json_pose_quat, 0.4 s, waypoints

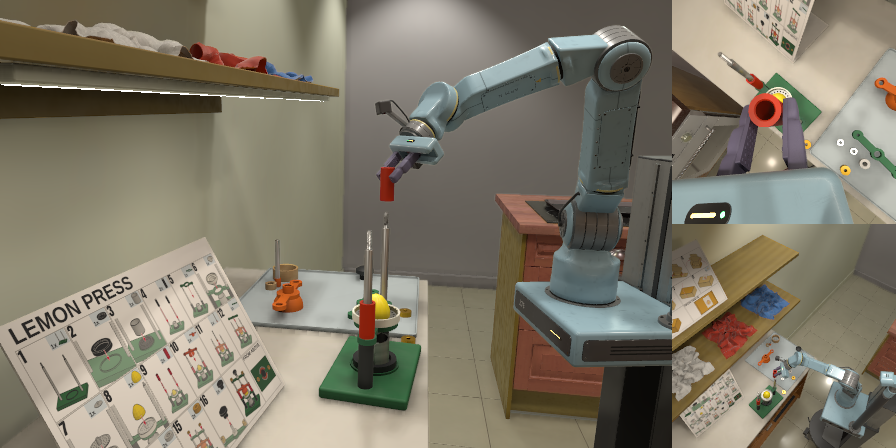R 579 190 370, 65 42 -64, 54 -84 0, 25. Base. Camera 733 1178 495, -6 -97 -22, -100 6 1
{"arm": {"position": [0.579, 0.190, 0.370], "rotation": [0.121, -0.870, -0.253, -0.407], "gripper": 0.025}, "base": [0.000, 0.000, 0.000]}

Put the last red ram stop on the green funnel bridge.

{"arm": {"position": [0.560, 0.203, 0.358], "rotation": [0.123, -0.869, -0.258, -0.405], "gripper": 0.019}}
